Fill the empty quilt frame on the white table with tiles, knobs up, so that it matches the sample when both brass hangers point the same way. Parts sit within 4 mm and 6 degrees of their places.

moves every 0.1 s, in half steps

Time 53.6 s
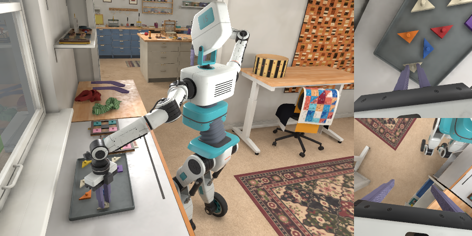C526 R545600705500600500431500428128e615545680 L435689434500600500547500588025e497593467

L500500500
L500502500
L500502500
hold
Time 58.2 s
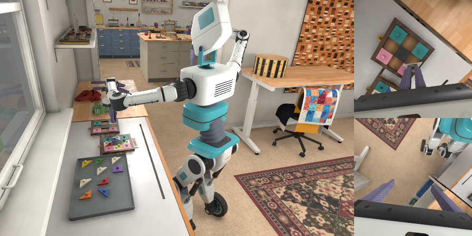C526 R545600705500600500431500428128e615545680 L404680604500600500548500588011e432614534

hold
L500500500
hold
L500502500
L500516500
L497528501
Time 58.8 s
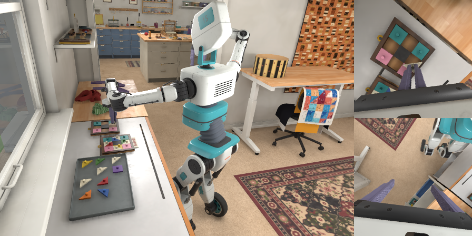C526 R545600705500600500431500428128e615545680 L404682604500600500548500588011e432615534

L500530500
L502526501500500500510
L503516499500500500506
L500508500
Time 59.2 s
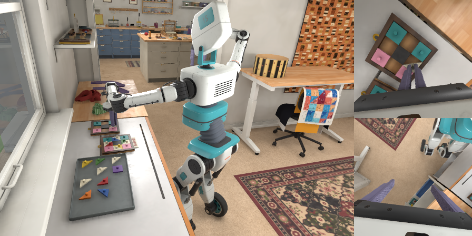C526 R545600705500600500431500428128e615545680 L404687604500600500548500588011e432617535

hold
hold
hold
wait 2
L500486500
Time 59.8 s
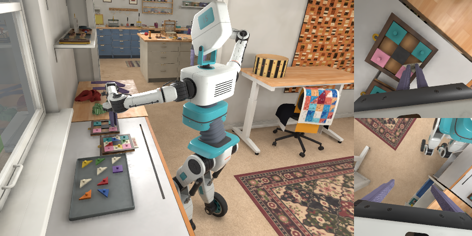C526 R545600705500600500431500428128e615545680 L404688604500600500548500588017e433617535

L501472498500500500508
L503472491
L506482479
L510486457
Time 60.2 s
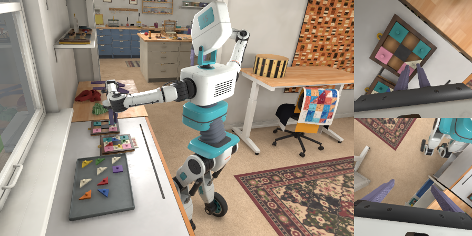C526 R545601705500600500431500428128e615545680 L404683602500600500548500588025e432615532

L515490435
L521494414
L527498399
L529498393
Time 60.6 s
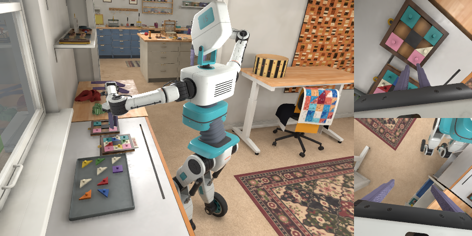C526 R544601705500600500431500428128e615545680 L409681584499600500548500588025e437611514

L528500395
L526500395
L526500395
L526500395
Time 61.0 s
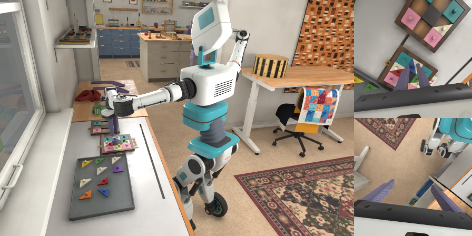C526 R545600705500600500431500428128e615545680 L415681561499600500548500588025e448603494

L528500395
L528500395e573450435
L527500393
L526500395
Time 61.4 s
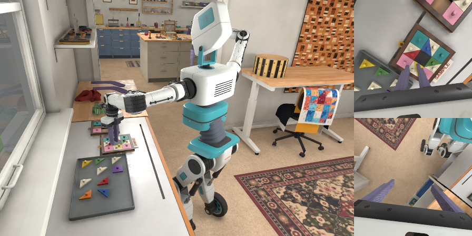C526 R545601705500600500431500428128e615545680 L420681541499600500548500588025e464591480

L526502396
L525506409
L520508422
L514512445
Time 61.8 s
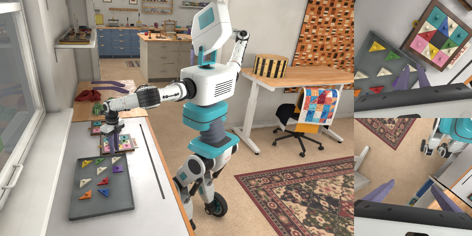C526 R545600705500600500431500428128e615545680 L425682520500600500548500588025e478583474

L509512465
L504508484
hold
hold
L500500500
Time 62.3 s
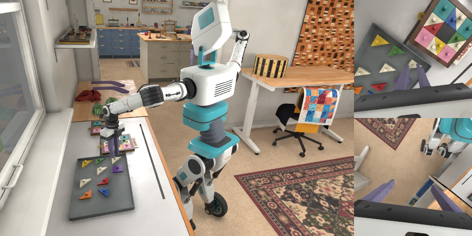C526 R545600705500600500431500428128e615545680 L427684514500600500548500588025e480581473

L500502500
L501512498
L501522498
L501522498
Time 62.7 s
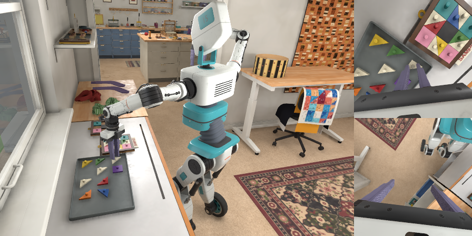C526 R545600705500600500431500428128e615545680 L427687513500600500548500588025e479582474

L500518500e496510499
hold
hold
hold
L500500500500498500475
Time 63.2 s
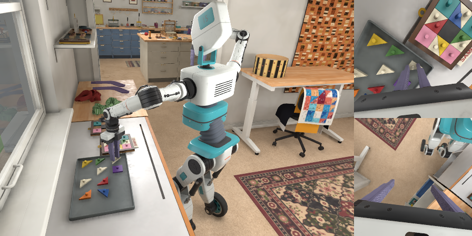C526 R545600705500600500431500428128e615545680 L427689513500600500548500588025e478583474

L500502500
L500502500500500500500
hold
hold
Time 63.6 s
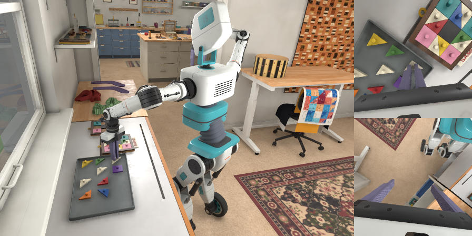C526 R545600705500600500431500428128e615545680 L427689513500600500547500588011e478583474

hold
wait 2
L500484500
L499470502
L495464507
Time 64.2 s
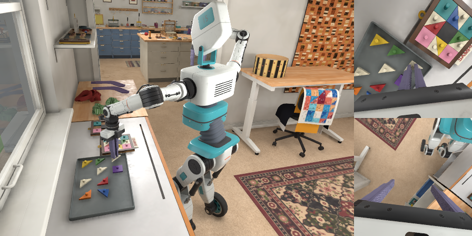C526 R544600705500600500431500428128e615545680 L427686513500600500547500588011e480582473

L489466517
L478474537
L466482558
L455490575
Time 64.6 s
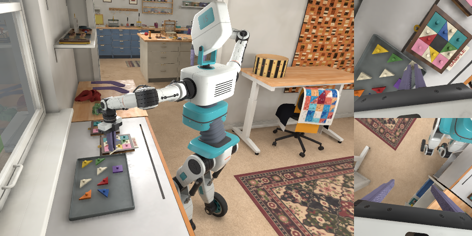C526 R545600705500600500431500428128e615545680 L421679523500600500547500588011e475584475

L447494585
L446498589
L446500589
L445500591
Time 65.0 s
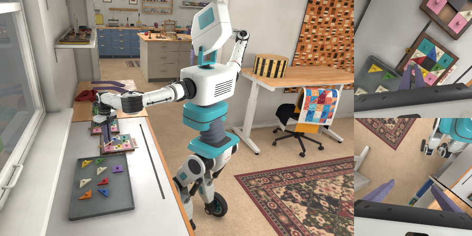C526 R545600705500600500431500428128e615545680 L409679542501600500547500588011e458594484

L445500591
L446500589
L446500589
L445500591e448538583
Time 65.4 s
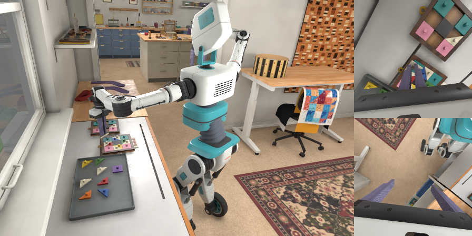C526 R545600705500600500431500428128e615545680 L399679559501600500547500588011e444606500

L446500589e452526589
L446500589
L446500589
L446500589
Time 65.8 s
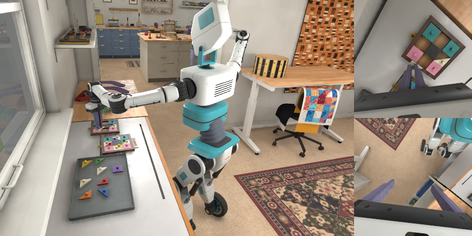C526 R545600705500600500431500428128e615545680 L386679581501600500547500588011e434612521

L446502589
L452504578
L457504563
L469504544
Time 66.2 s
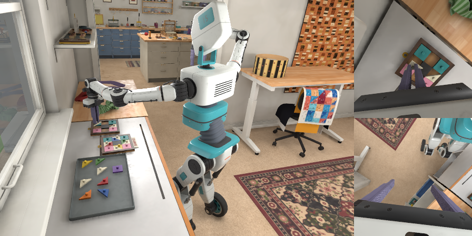C526 R545600705500600500431500428128e615545680 L376679597501600500547500588011e431612544

L479506528
L489508513
L497508503
hold
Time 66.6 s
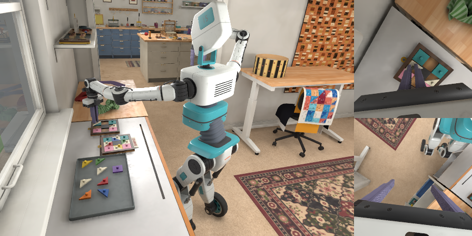C526 R545600705500600500431500428128e615545680 L375680600500600500547500588011e431612551

hold
hold
L501516498
L501530498
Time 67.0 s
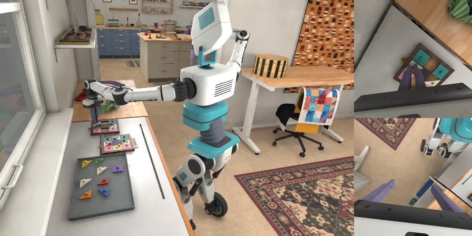C526 R545600705500600500431500428128e615545680 L375682600500600500547500588011e431613550

L500532500
L499524502500500500510
L500516500500500500506
L500510500
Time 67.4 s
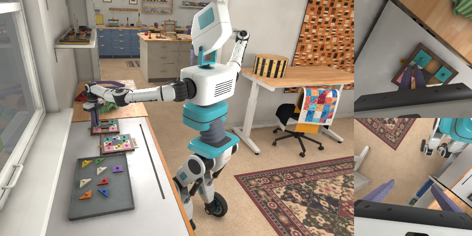C526 R545601705500600500431500428128e615545680 L375687600500600500547500588011e432615551

hold
L498502499
hold
L500500500
hold
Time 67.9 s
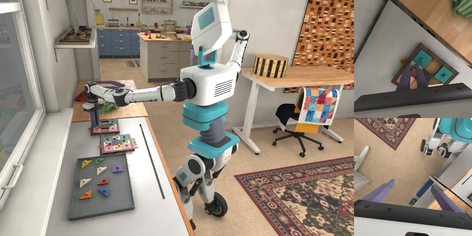C526 R545600705500600500431500428128e615545680 L375688600500600500547500588017e432615551

hold
L500486500
L501472498500500500508
L501472492
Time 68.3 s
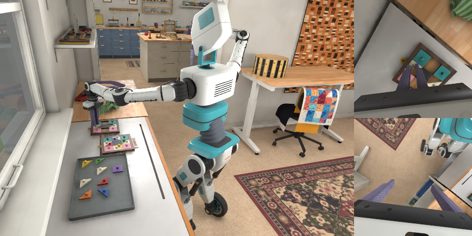C526 R545600705500600500431500428128e615545680 L375684599500600500547500588017e432614551

L503480480
L506486460
L510490438
L515494418
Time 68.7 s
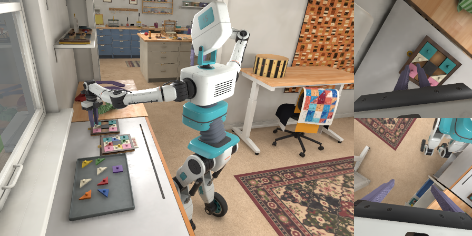C526 R545601705500600500431500428128e615545680 L376681591500600500547500588025e431613540

L518496404
L518498400
L518500400
L518500400
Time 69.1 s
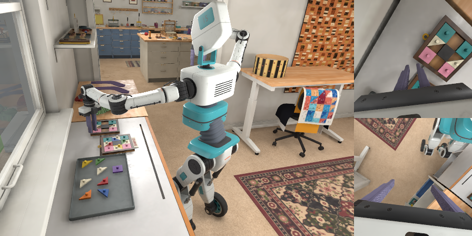C526 R545600705500600500431500428128e615545680 L380681567499600500547500588025e435612519

L518500400
L518500400
L516500399
L516500399
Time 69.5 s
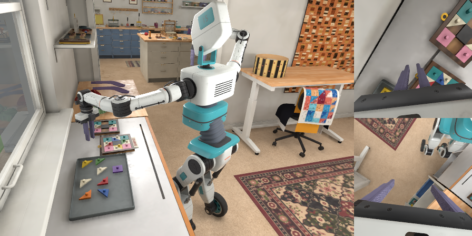C526 R545600705500600500431500428128e615545680 L384681545500600500547500588025e443607502

L518500400
L518500400
L518500400
L518500400
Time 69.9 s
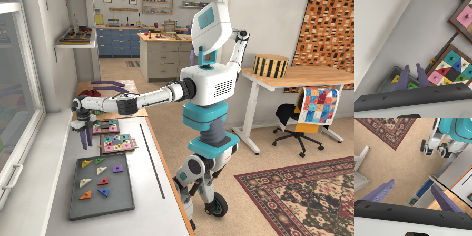C526 R545600705500600500431500428128e615545680 L388681523500600500547500588025e452599490

L517502402
L516506412
L513508426
L509510448
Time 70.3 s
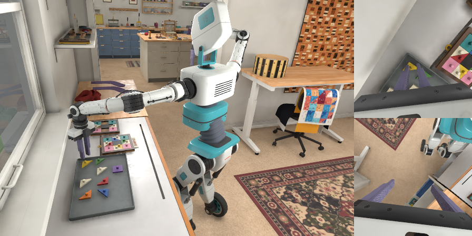C526 R545600705500600500431500428128e615545680 L391682506500600500547500588025e459593484

L506512468
L503508486
hold
L500500500
hold
L500502500
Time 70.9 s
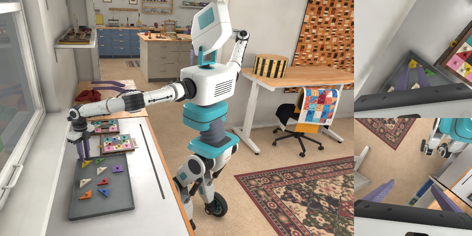C526 R545600705500600500431500428128e615545680 L391684503500600500547500588025e460592483

L500512500
L501522498
L500524500
L500518500500500500475
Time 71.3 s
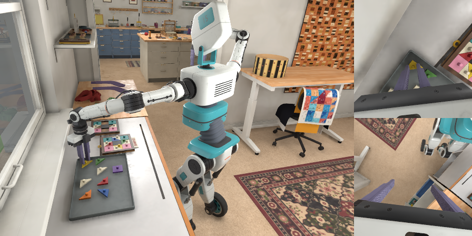C526 R545600705500600500431500428128e615545680 L391688503500600500547500588025e459593483

L502510501
L500504500
hold
hold
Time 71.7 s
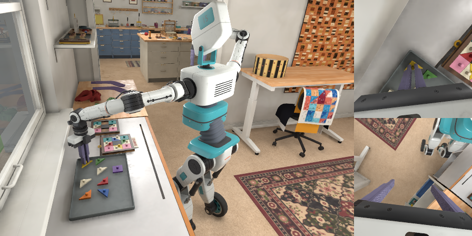C526 R545600705500600500431500428128e615545680 L392689503500600500547500588011e458593484

L500500500
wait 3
L500484500
L500470500e509498493
L500464506500508500500e509500493
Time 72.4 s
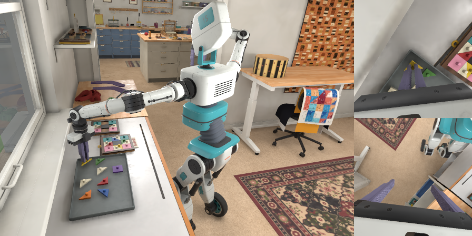C526 R545600705500600500431500428128e615545680 L391685503500600500548500588011e459593483

L500466517500518500500
L502474535500526500500
L502482552500534500500
L501488571500536500500
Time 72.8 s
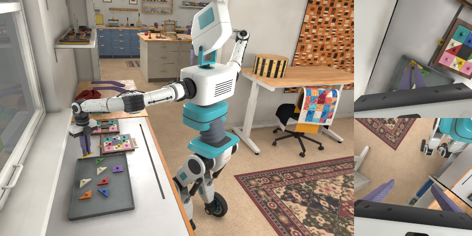C526 R545600705500600500431500428128e615545680 L392679512500600500566500575011e460593483

L502492580500536500500
L501496584501538498500
L500500585501538498500
L503502584500538500500
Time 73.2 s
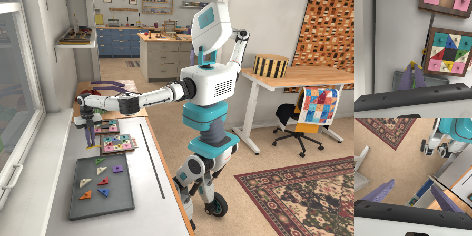C526 R544600705500600500431500428128e615545680 L392679530500600500584500554011e454597488

L504500582500538500500
L503500584502536501500
L503502584502536501500
L501500584500538500500
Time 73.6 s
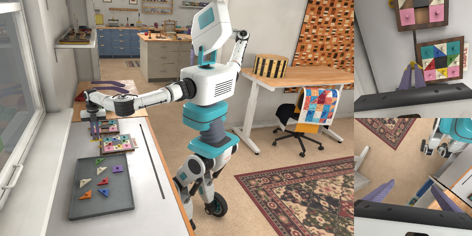C526 R545600705500600500431500428128e615545680 L393679546500600500595500532011e447603495

L501500584500538500500
L504500582500536500500
L504500582500536500500
L501500584500538500500
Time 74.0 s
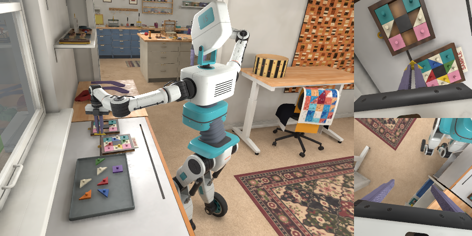C526 R545600705500600500431500428128e615545680 L393679564500600500600500504011e441609506

L501502584500538500500
L503500584502536501500e475514561
L504502582502536501500e477508562
L501502573499538502500
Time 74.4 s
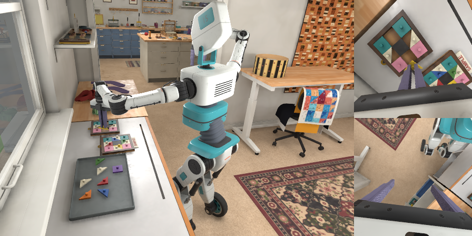C526 R545601705500600500431500428128e615545680 L394679584500600500596500472011e435612519

L501502560500536500500
L501504543502530501500
L501506526502522501500
L500506513500512500500
